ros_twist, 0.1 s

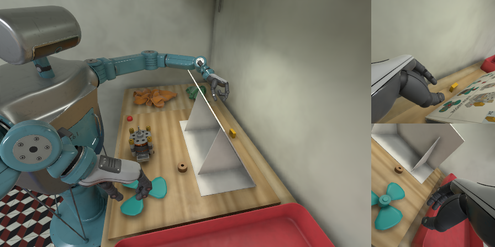R 490 -249 166, 0 0 -100, 92 39 0, 27, tips 15 26 124, 24 68 125, 6 68 125. L 691 319 132, 5 -79 -60, -100 -6 -1, 13, tips 15 -27 124, 15 -67 126, 7 -44 74. Base. Camera 659 -459 547, -14 79 -60, 98 17 1

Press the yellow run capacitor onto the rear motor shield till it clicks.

right_twist: {linear: {x: 0.000, y: 0.000, z: 0.000}, angular: {x: 0.00, y: 0.00, z: 0.00}}
right_gripper: {position: 0.026}
right_thumb: {thumb_x: 0.000, thumb_y: 0.000, thumb_z: 0.000}
right_index: {index_x: 0.000, index_y: 0.000, index_z: 0.000}
right_middle: {middle_x: 0.000, middle_y: 0.000, middle_z: 0.000}
left_twist: {linear: {x: 0.052, y: -0.083, z: -0.074}, angular: {x: 0.00, y: 0.00, z: 0.00}}
left_gripper: {position: 0.013}
left_thumb: {thumb_x: 0.000, thumb_y: 0.000, thumb_z: 0.000}
left_index: {index_x: 0.000, index_y: 0.000, index_z: 0.000}
left_middle: {middle_x: 0.000, middle_y: 0.000, middle_z: 0.000}
cmd_vel: {linear: {x: 0.000, y: 0.000}, angular: {z: 0.00}}
